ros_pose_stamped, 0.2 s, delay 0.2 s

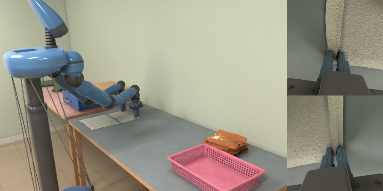R 632 34 16, 1 0 -100, 100 0 1, 12. L 633 265 16, 1 0 -100, -100 -1 -1, 13. Base. Camera -452 -1856 759, 51 82 -25, 84 -54 -6
right_pose: {position: {x: 0.6321, y: 0.0341, z: 0.0157}, orientation: {x: 0.706, y: 0.708, z: 0.002, w: 0.004}}
right_gripper: {position: 0.0117}
left_pose: {position: {x: 0.6332, y: 0.2654, z: 0.0156}, orientation: {x: -0.709, y: 0.705, z: -0.003, w: 0.003}}
left_gripper: {position: 0.0126}
base: {forward: 0.0000, left: 0.0000, turn_left: 0.000}

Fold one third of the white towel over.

right_pose: {position: {x: 0.6259, y: 0.0336, z: 0.0102}, orientation: {x: 0.706, y: 0.708, z: -0.001, w: 0.000}}
right_gripper: {position: 0.0057}
left_pose: {position: {x: 0.6272, y: 0.2654, z: 0.0103}, orientation: {x: -0.709, y: 0.705, z: 0.000, w: 0.000}}
left_gripper: {position: 0.0066}
base: {forward: -0.0001, left: -0.0001, turn_left: 0.000}
